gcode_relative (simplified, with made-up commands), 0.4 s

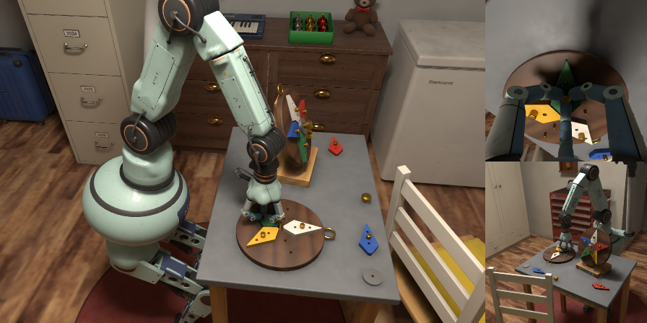R 292 -138 32, 0 -1 -100, 89 45 0, 10, tips 0 -13 132, 11 6 132, -11 6 132. Base. Camera 289 -855 828, -6 77 -64, 100 7 0

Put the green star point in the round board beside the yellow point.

G91 G1 X11.8 Y-1.1 Z30.9 A-0.4 B-3.1 C-3.6 S19.9
M100 (thumb) 0.0 -4.5 -0.2
M100 (index) 4.4 2.7 0.4
M100 (middle) -4.5 3.0 0.4
